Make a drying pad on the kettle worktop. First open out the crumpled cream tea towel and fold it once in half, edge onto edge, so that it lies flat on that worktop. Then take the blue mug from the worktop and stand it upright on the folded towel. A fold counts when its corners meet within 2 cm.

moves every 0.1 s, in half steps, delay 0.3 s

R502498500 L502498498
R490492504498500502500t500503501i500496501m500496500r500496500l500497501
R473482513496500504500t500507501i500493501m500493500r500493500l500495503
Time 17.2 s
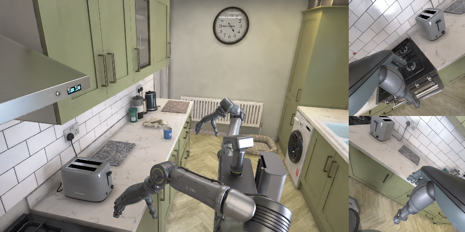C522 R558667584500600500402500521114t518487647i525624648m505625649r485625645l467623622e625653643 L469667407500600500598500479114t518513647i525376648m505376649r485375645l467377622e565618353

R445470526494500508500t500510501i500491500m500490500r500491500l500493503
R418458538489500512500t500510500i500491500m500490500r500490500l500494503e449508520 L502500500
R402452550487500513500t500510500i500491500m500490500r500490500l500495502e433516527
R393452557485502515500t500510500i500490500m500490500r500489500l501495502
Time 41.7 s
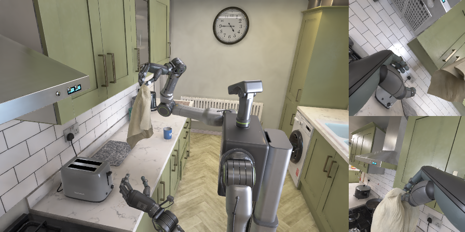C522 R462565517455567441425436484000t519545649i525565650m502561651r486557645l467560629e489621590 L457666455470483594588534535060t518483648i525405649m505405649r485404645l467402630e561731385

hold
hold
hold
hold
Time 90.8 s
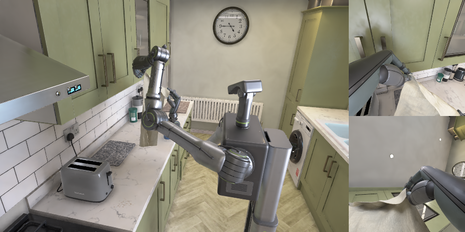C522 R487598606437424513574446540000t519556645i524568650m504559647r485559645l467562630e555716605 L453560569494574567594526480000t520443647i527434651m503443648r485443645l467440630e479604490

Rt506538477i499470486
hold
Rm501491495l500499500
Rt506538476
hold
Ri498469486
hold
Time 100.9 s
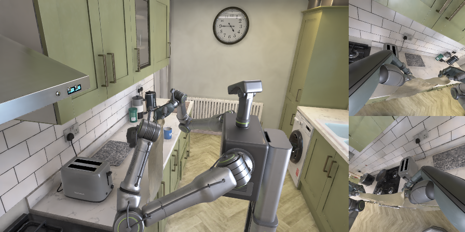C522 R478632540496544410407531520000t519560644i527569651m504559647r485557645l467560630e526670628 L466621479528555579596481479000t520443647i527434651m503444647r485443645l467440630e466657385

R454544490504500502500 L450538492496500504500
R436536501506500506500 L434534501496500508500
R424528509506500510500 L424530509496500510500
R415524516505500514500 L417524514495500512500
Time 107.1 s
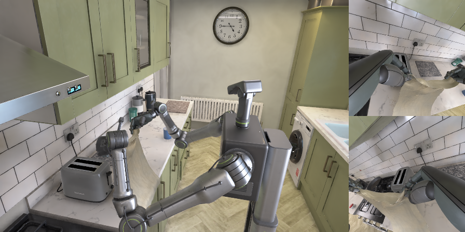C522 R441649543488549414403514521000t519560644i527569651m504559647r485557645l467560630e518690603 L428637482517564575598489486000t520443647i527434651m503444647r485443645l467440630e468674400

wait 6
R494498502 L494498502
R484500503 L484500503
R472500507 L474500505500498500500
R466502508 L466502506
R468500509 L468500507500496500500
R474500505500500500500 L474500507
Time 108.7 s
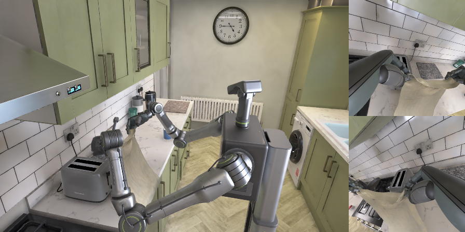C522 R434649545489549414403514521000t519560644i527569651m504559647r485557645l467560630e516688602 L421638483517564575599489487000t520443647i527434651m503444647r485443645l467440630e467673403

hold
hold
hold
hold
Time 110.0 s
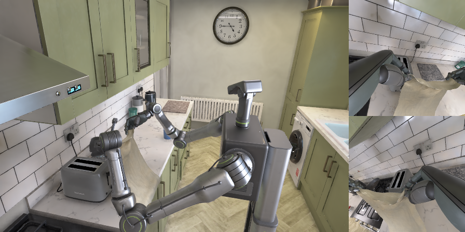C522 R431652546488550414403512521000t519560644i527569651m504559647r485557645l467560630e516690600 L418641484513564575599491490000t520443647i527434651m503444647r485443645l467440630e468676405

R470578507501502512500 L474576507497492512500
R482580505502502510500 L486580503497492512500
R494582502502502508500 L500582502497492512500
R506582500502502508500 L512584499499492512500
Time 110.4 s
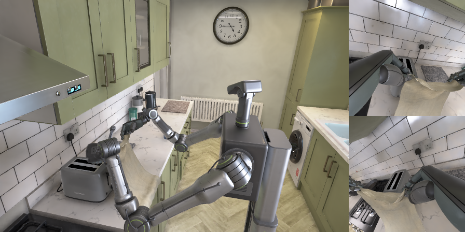C522 R423664547485550414402506520000t519560644i527569651m504559647r485557645l467560630e519696596 L410652485506566575600497494000t520443647i527434651m503444647r485443645l467440630e472685409

R514580497 L520578497499494512500
R518572495502500504500 L524570495501494512500
R516558497502500504500 L522556495500496510500
R514544497 L518544497500496508500
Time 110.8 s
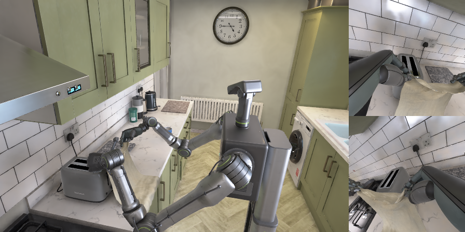C522 R423678547483550415402502521000t519560644i527569651m504559647r485557645l467560630e526705592 L411666485499567574600504498000t520443647i527434651m503444647r485443645l467440630e481698411

R510526498 L510526498
L506512498
hold
hold
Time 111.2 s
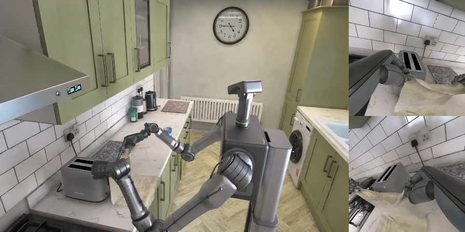C522 R425686547482550415402501521000t519560644i527569651m504559647r485557645l467560630e530709590 L413674485494567574600508500000t520443647i527434651m503444647r485443645l467440630e488705412

hold
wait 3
R514504499502500506500 L516504499502502504500
R526510497504500510500 L530512495502506506500
R546520494505500516500 L552522492503510512500
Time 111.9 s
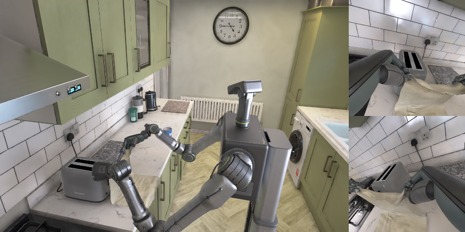C522 R425687547482550415402500521000t519560644i527569651m504559647r485557645l467560630e531710590 L413675485494567574600509500000t520443647i527434651m503444647r485443645l467440630e489706412

R560524493505500520500 L569528489503514514500
R568532491507500524500 L579536487503514516500
R571536489507500524500 L581540488505516518500
R567542489507500522500 L579544487505516516500
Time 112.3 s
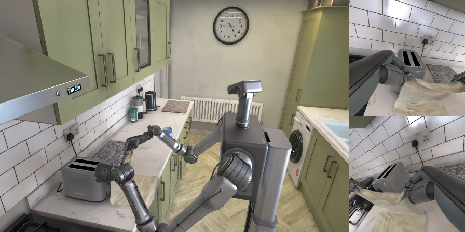C522 R431690546478551417403493521000t519560644i527569651m504559647r485557645l467560630e538715589 L420678484494566575599514496000t520443647i527434651m503444647r485443645l467440630e496712409

R564546491509500518500 L575548487507514514500
R562548491509500516500 L573552487507514514500
R562548491507500516500 L571554487507512514500
R558546491507500516500 L567552487507512512500
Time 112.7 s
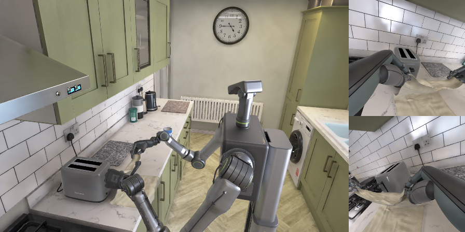C522 R441696545471551419404479521000t519560644i527569651m504559647r485557645l467560630e552724585 L432685482494563577596523488000t520443647i527434651m503444647r485443645l467440630e510721404

R552542492507502514500 L563548489508510510500
R542534494505502512500 L550538492506510508500
R532526495504500508500 L538530494504508506500
R520516497 L524518495
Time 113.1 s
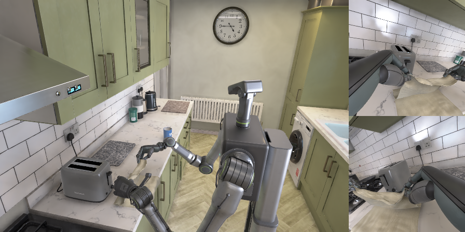C522 R449703544467552422407471520000t519560644i527569651m504559647r485557645l467560630e562729581 L442693480495560580594530484000t519443647i527434651m503444647r485443645l467440630e522727402

L512508499502502502500
R506502500
hold
hold
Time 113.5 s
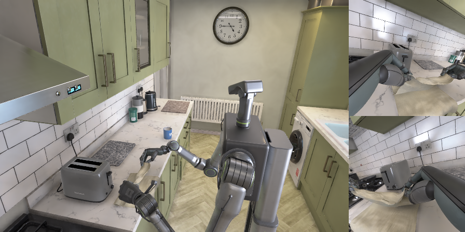C522 R454708543464552423408466520000t519560644i527569651m504559647r485557645l467560630e571733576 L448698479496558581592534481000t519443647i527434651m503444647r485443645l467440630e533730400

hold
hold
hold
hold
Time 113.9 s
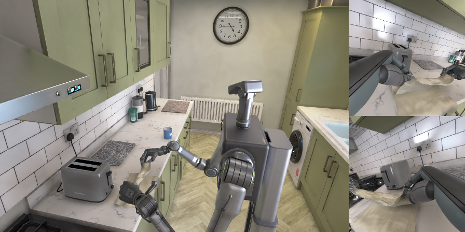C522 R454708543464552423408466520000t519560644i527569651m504559647r485557645l467560630e571733577 L448698479496558581592534481000t519443647i527434651m503444647r485443645l467440630e533730400

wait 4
R508502498502502504500 L510506498500500504500
R516506497506502506500 L518514497502502506500
R526510495508502508500 L530528493502500510500
R532512493510502510500 L540536492503500512500
R536518492509504514500 L544542490503500514500
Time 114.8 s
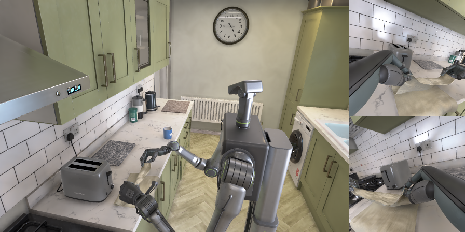C522 R455709543463553423409465520000t519560644i527569651m504559647r485557645l467560630e572733576 L449699479495558582592535481000t519443647i527434651m503444647r485443645l467440630e535731400

R538522492509504516500 L546544492503500514500
R538528492509504516500 L546548492503500514500
R536530492509502516500 L544548492503500514500
R534530494509502514500 L544550492503500514500
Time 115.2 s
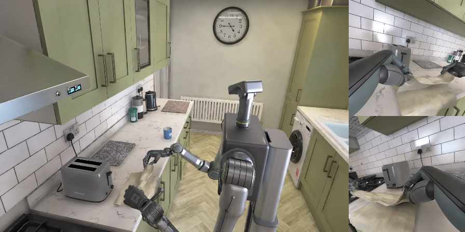C522 R459711542459554427411458519000t519560644i527569651m504559647r485557645l467560630e577735572 L454704478492556582589541481000t519443647i527434651m503444647r485443645l467440630e545734401

R530530495507502514500 L540550492503500516500
R526528497505502512500 L538550492503500516500
R522528497506502510500 L532546491503500516500
R516522497504502508500 L528538493503500512500
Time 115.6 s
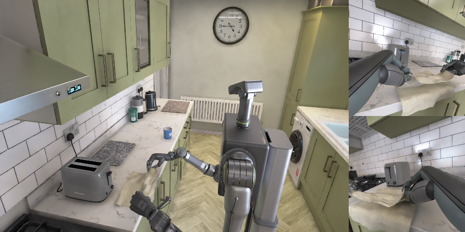C522 R465716541452554431416449518000t519560644i527569651m504559647r485557645l467560630e589737564 L462713477486553583585550482000t519443647i527434651m503444647r485443645l467440630e563736404

R514518497504500508500 L520528495504500510500
L514516497
R506506498
L504502500
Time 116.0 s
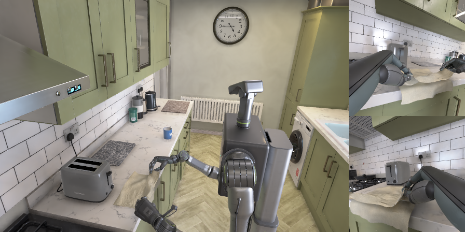C522 R468720541449553432419444518000t519560644i527569651m504559647r485557645l467560630e593737561 L466720476482551584581556483000t519443647i527434651m503444647r485443645l467440630e571737405

R502500500 L502500500
hold
hold
hold
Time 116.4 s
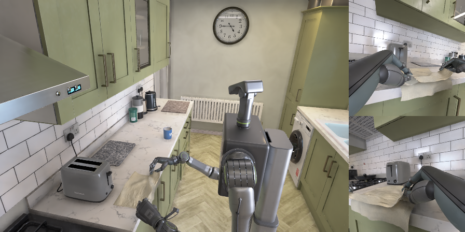C522 R468721540448553433420443517000t519560644i527569651m504560647r485557645l467560630e595738560 L467721476481550585580558484000t519443647i527434651m503444647r485443645l467440630e574736406

R506498498
R512500499
R514500497
R512500497t505534478i496469485 Li495531486
R508500498t503521487i497477490m501497497r500505500l499504500 Lt503471484i496522491m502504497r499495500l500496500
Rt500496499i498494496m500508500r500509500l499512501 Lt500500496i498505496m501491500r498484503l499490500
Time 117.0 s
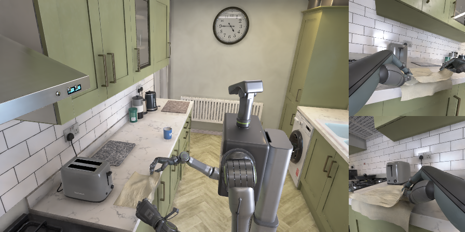C522 R469722540448553433420443517000t519560644i527569651m504560647r485557645l467560630e595738560 L467721476482550585580557484000t519443647i527434651m503444647r485443645l467440630e574736405

Rt499477504i497506498m500516502r500514500l499515500 Lt499521501i499491499m501481503r499486500l500483500
Rt498473505i497509499m500517502r501510499l501515500 Lt499525502i500490498m501482502r501491499l500489500
Rt499473505i497508499m501514502r500511500l501508499 Lt499524503i499489499m502487501r501493498l500491500
Rt500491501i499504500m500504500 Lt500508501i499496499m501496499l501496500
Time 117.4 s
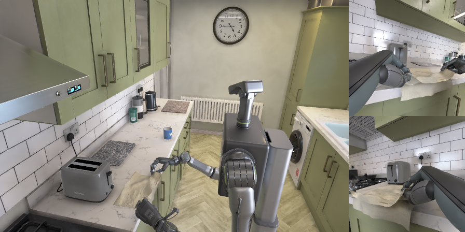C522 R470722540448553433420443517000t519555644i527570649m504567647r485567645l466571631e597738559 L467721476482550585580557484000t519448645i526431650m503434648r484430646l466429630e574736405

Rt500499500m500499500l500501500 Lt500500501l501497500
Rt500503500i501499501 Lt500497500m500501500
hold
hold
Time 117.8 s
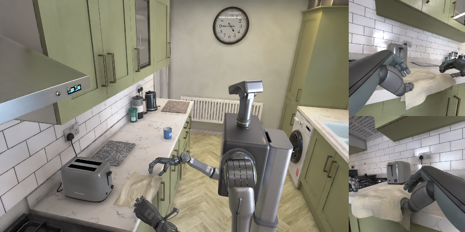C522 R470722540448553433420443517029t518532648i524578649m505579649r485577644l467579630e597738559 L467721476481550585580558484028t518468648i525422649m505422649r485423644l467421630e574736405

Rt500501500
hold
hold
hold
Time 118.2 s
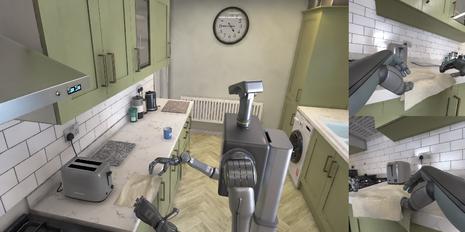C522 R470722540448553433420443517025t518534648i525577650m505577649r485578645l467580630e597738559 L467721476481550585580558484025t518466648i524423649m505423649r485423644l467421630e574736405

hold
hold
hold
hold
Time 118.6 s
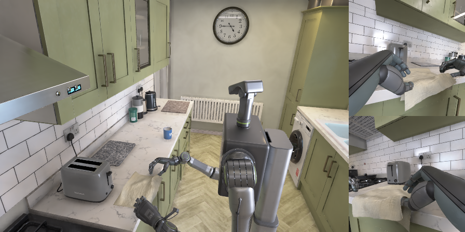C522 R470722540448553433420443517024t518535648i525577650m505577649r485578645l467580630e597738559 L467721476481550585580558484025t518466648i524423649m505423649r485423644l467421630e574736405

hold
hold
hold
hold
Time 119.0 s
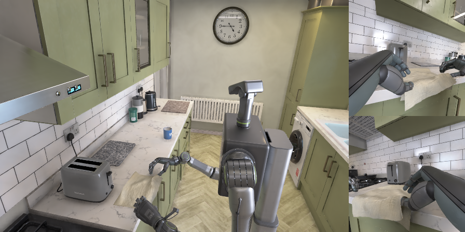C522 R470722540448553433420443517024t518535648i525577650m505577649r485578645l467580630e597738559 L467721476481550585580558484025t518466648i524423649m505423649r485423644l467421630e574736405

hold
hold
hold
hold
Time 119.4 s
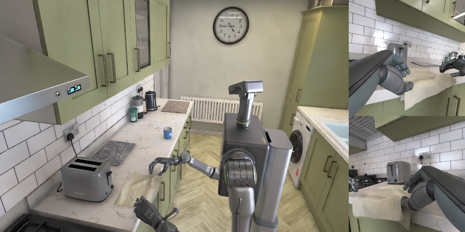C522 R470722540448553433420443517024t518535648i525577650m505577649r485578645l467580630e597738559 L467721476481550585580558484025t518466648i524423649m505423649r485423644l467421630e574736405

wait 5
Rt500504500i500496500m500497500r500497500l500496500 L514500491504498496500
Rt500506500i500494500m500495500r500495500l500494500 L527502479510496490500
Ri500493500r500495500l500494500 L544508464521492481500
Rt500505500i500493500m500495500r500495500l500494500 L554514454529490475500
Rt500505499i500493499m500495500r500495500l500494500 L552524454533488471500
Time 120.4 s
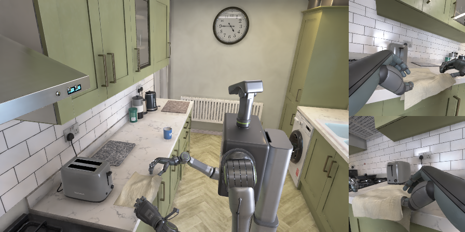C522 R470722540448553433420443517020t518537648i525574650m505575649r485576645l467577630e597738559 L468721475482549585581557485025t518466648i524423649m505423649r485423644l467421630e575736405

Rt500505500i500493499m500495500r500495500l501494500 L542536460535486470500
Rt500504500i500494500m500495500r500495500l501494500 L527552471537486470500
Rt500504500i500495500m500495500r500495500l500494500 L513564481537486470500
Rt500505500i500494499m500495500r500495500l500494500 L505570484535486470500
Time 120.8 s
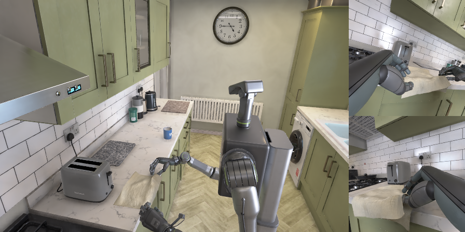C522 R471722540448553433420443517004t518544648i525564649m505568649r485568645l467568630e597738559 L476724467482536592589545500025t518466648i524423649m505423649r485423644l467421630e589734401

Rt500506500m500495500r500495500 L499574488535486470500
Rt500507499m500495500r500495500l500497499 L494572492535486470500
Rt500506499i499496499m500499500r500495500 L486570497535486470500
Rt502524491i498486495m500494497 L472560509531488473500
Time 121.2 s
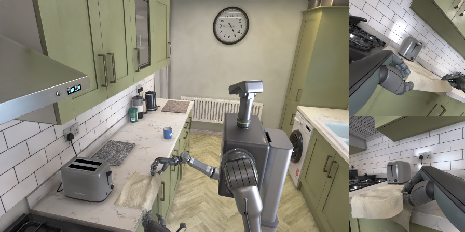C522 R470722540448553433420443517000t518545649i526562650m505562649r485563645l467562631e597738559 L478733465480521596595529513025t518466648i524423649m505423649r485423644l467421630e595733403

Rt505541480i497477490m501490494 L459550520527490477500
Rt508553469i496470485m501486492 L457536524519492483500
L463522522515494487500
L477512515
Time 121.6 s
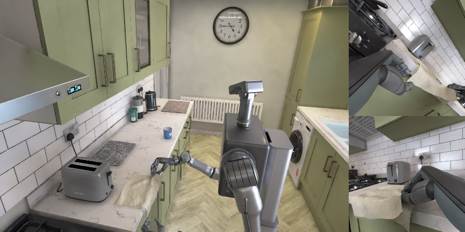C522 R470722540448553433420443517000t517547649i526560650m504560649r485557645l467559630e597738559 L474744465476506597597510524025t518466648i524423649m505423649r485423644l467421630e596733409

hold
L498502502500498498500
hold
hold
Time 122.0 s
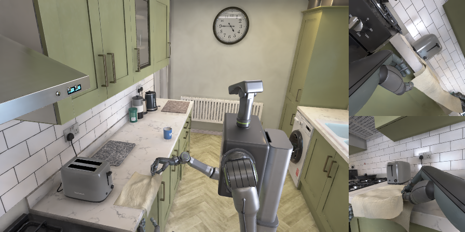C522 R470722540448553433420443517000t517550648i526560650m502559648r485557645l467559630e597738559 L468747469473500596596501527025t518466648i524423649m505423649r485423644l467421630e590735414

hold
hold
L502498500
hold
R502500500
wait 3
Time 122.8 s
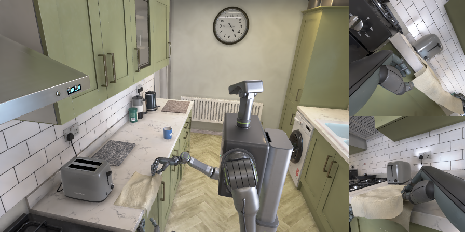C522 R470722540448553433420443517000t517550648i526560650m502559648r485557645l467559630e597738559 L468747469472500596596500528025t518466648i524423649m505423649r485423644l467421630e590735415

Rt508549471 L496500506
L491500516
L493500530
Rt508549471 L498498540
L506498548
L512498549
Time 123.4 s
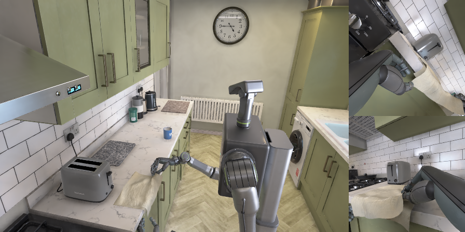C522 R470722540448553433420443517000t517550648i526561650m502559648r485557645l467559630e597738560 L467748471472500596596500528025t518466648i524423649m505423649r485423644l467421630e589736417

L520498537
L527498519
L530494505
L530490497
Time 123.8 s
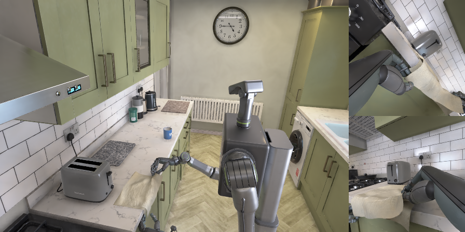C522 R470722540448553433420443517000t517551648i526561650m502559648r485557645l467559630e597738560 L468748478472500596596500528025t518466648i524423649m505423649r485423644l467421630e591735425

L522488497
L514486497
L508490498
hold
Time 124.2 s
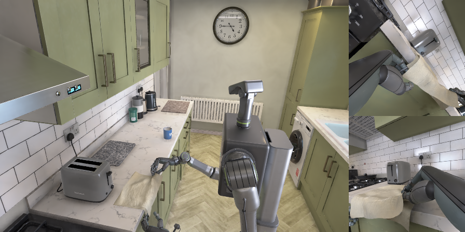C522 R470722540448553433420443517000t517551648i526561650m502559648r485557645l467559630e597738560 L472747479472500596596500528025t518466648i524423649m505423649r485423644l467421630e594734427

hold
hold
Lt500498500m500501500r500501500l500502500
Lt500495500i500503500m500505500r500504500l500505500
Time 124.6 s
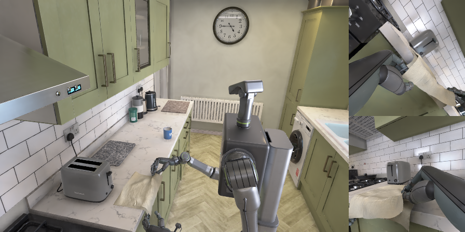C522 R470722540448553433420443517000t517551648i526561650m502559648r485557645l467559630e597738560 L474746479472500596596500528025t518465648i524423649m505423649r485423644l467421630e596734427

Lt500495500r500504500l500505500
Lt500495500i501503500m500505500r500504500l500505500
Lt500495500i501504500m500505500r500504500l500505500
Lt500495500m500505500r500505500l500506500
Lt500495500i500504500m500505500r500505500l500506500
Lt500495500i500504500m500505500r500505500l500506500
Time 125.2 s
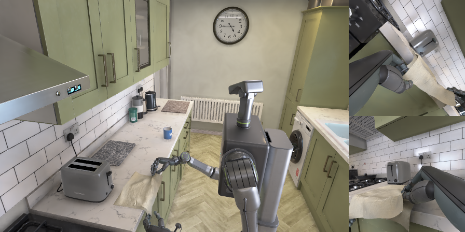C522 R470722540448553433420443517000t517551648i526561650m502559648r485557645l467559630e597738560 L474746479472500596596500528015t518460648i525426649m505428649r485427644l467426630e596734427

Lt500495500i500504500m500505500r500505500l500506500
Lt500495500i500504500m500505500r500505500l500506500
Lt500495500i500504501m500505500r500505500
Lt500493499i500505500m500506499r500505500
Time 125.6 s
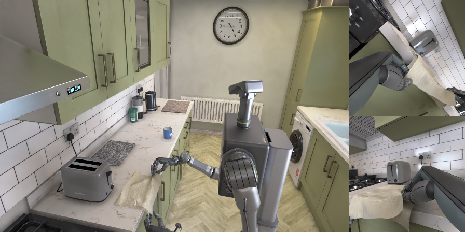C522 R470722540448553433420443517000t517551648i526561650m502559648r485557645l467559630e597738560 L474746479472500596596500528003t518454648i525431649m505435649r485433645l467434630e596734427

Lt500496499i499507500r500505500
Li499509498m500503498
Lt500494498m500504498
Lt502475491i499512495m501508496
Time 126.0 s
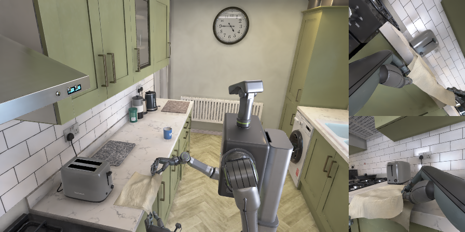C522 R470722540448553433420443517000t517551648i526561650m502559648r485557645l467559630e597738560 L474746479472500596596500528000t518453650i526433650m505438651r485440645l467440630e596734427

Lt505457480i498520490m501513493
Lt507445469i497527486m502518490
Li497526486
Lt507452471i496525487m503515492
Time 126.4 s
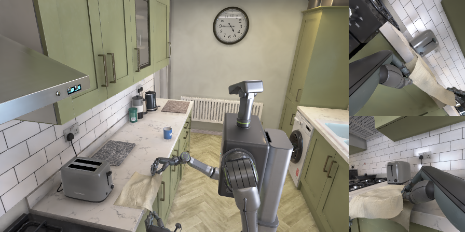C522 R470722540448553433420443517000t517551648i526561650m502559648r485557645l467559630e597738560 L474746479472500596596500528000t518454650i525438650m505438651r485443645l467440630e596734427

Lt508457473i496527486
hold
hold
hold
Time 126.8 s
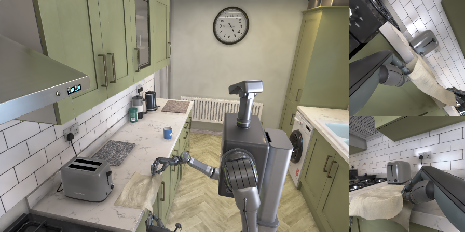C522 R470722540448553433420443517000t517551648i526561650m502559648r485557645l467559630e597738560 L474746479472500596596500528000t516443647i526438650m503444648r485443645l467440630e596734427

L504492498502502492500
L506484498505502484500
L508476496505502474500
L508472496507502468500
L508468494508502462500
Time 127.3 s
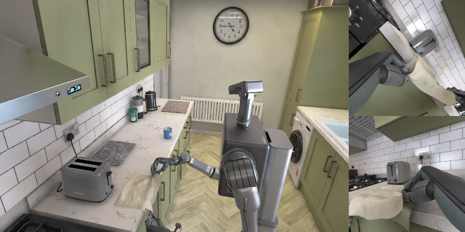C522 R470722540448553433420443517000t517551648i526561650m502559648r485557645l467559630e597738560 L474745479473500596596499527000t516443646i526438650m503444648r485443645l467440630e596734427

L508466492510502458500
L508462492510502456500
L508460492510504454500
L504456492510504452500
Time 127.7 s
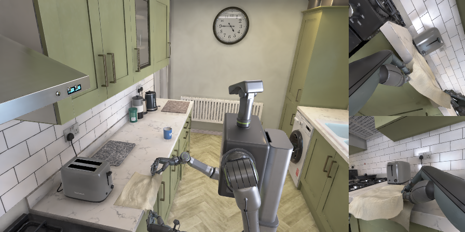C522 R470722540448553433420443517000t517551648i526561650m502559648r485557645l467559630e597738560 L475741479474501597595483526000t516443646i526438650m503444648r485443645l467440630e598733427

L502454492508504452500
L500450492508504452500
L498450492506504452500
L496448494506506452500
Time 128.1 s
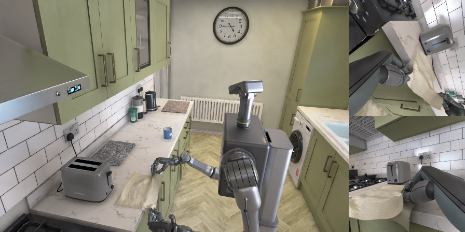C522 R470722540448553433420443517000t517551648i526561650m502559648r485557645l467559630e597738560 L476735478477502597588458522000t516442646i526437650m503444648r485443645l467440630e597734426

L492448496506506452500
R500494498500500498500 L484444497506506452500
R496486500498500494500 L476438497506506452500
R490476500494500490500 L466430499504506452500
